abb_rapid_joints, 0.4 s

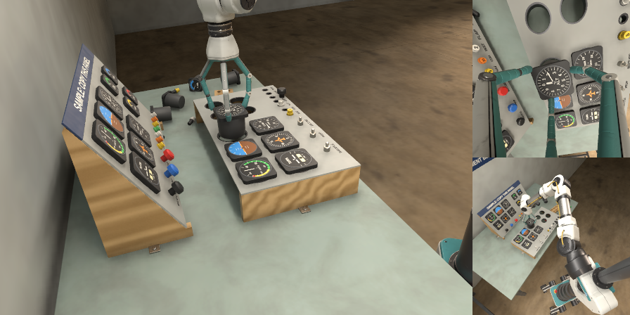R joints 50 117 -95 99 105 -47 -105, 113 -768 963, 1 0 -100, 17 99 0, 89, tips 0 -52 199, 43 26 199, -44 26 199. Torso joints 511. Base. Camera 988 -411 1392, -79 -31 -53, -32 94 -8
MoveAbsJ [50.1,116.8,-94.8,98.6,104.9,-47.5,-105.1], vmax, fine, tool0;
g_MoveTo 88.6;
Set_thumb [0.0,-51.6,198.6];
Set_index [43.0,25.5,199.3];
Set_middle [-43.5,25.5,199.3];
Set_torso [510.8];
Set_base [0.0,0.0,0.0];

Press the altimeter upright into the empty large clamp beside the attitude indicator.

MoveAbsJ [50.6,111.7,-100.7,94.4,106.4,-41.7,-107.1], vmax, fine, tool0;
g_MoveTo 73.6;
Set_thumb [0.0,-4.9,187.7];
Set_index [-8.5,-10.4,180.4];
Set_middle [9.3,-11.5,179.3];
Set_base [0.1,-0.1,0.0];
